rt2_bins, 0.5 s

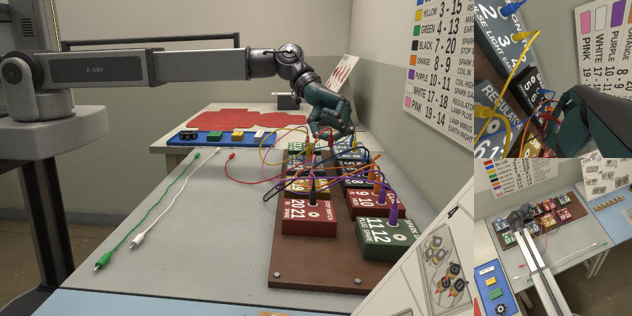R 845 -100 107, -6 -64 -77, 100 -7 -1, 0, tips 19 37 104, 20 57 103, 7 33 70, -8 29 64, -17 31 57. Base. Camera 797 -886 314, -20 93 -30, 98 20 -2

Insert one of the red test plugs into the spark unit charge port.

0 173 156 129 62 128 121 255 128 128 128 128 128 128 128 128 128 128 128 128 128 128 128 128 128 128
